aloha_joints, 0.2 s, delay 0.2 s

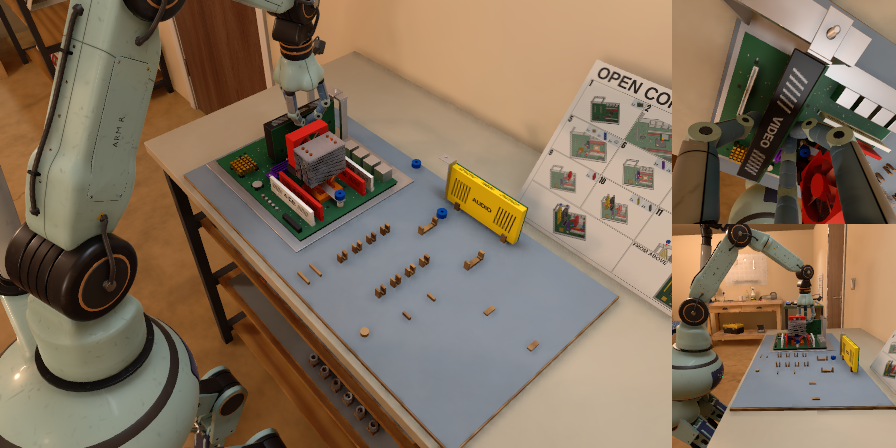R joints -21 20 93 -2 56 116, 465 185 105, 2 4 -100, -7 -100 -4, 22, tips 0 -36 147, 12 7 143, -1 8 145. Torso joints 208. Base. Camera -37 -581 726, 42 56 -71, 78 -63 -4
[-0.362, 0.341, 1.631, -0.039, 0.972, 2.018, 0.16, 0.000, -0.036, 0.147, 0.012, 0.007, 0.143, -0.001, 0.008, 0.145, 0.208, 0.000, 0.000, 0.000]

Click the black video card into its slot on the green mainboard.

[-0.362, 0.343, 1.634, -0.043, 0.970, 2.019, 0.44, 0.000, -0.050, 0.146, 0.031, 0.018, 0.146, -0.031, 0.020, 0.147, 0.208, 0.000, 0.000, 0.000]
